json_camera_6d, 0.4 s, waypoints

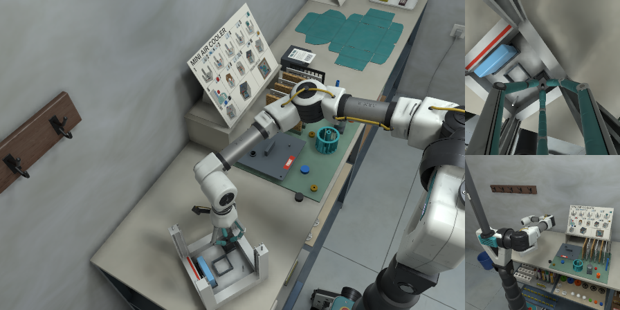R -18 278 1258, 6 63 78, 62 -64 46, 19, tips 0 -16 199, 14 8 199, -13 8 199. Base. Camera 1217, -7 -63 -78
{"arm": {"position": [-0.018, 0.278, 1.258], "rotation": [-0.784, -0.454, 0.423, 0.618, -0.635, 0.464], "gripper": 0.019, "thumb": [0.000, -0.016, 0.199], "index": [0.014, 0.008, 0.199], "middle": [-0.013, 0.008, 0.199]}, "base": [0.000, 0.000, 0.000]}

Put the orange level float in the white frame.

{"arm": {"position": [-0.024, 0.181, 1.146], "rotation": [-0.784, -0.454, 0.423, 0.618, -0.635, 0.464], "gripper": 0.053, "thumb": [0.000, -0.033, 0.199], "index": [0.028, 0.016, 0.199], "middle": [-0.028, 0.016, 0.199]}, "base": [0.000, 0.000, 0.000]}
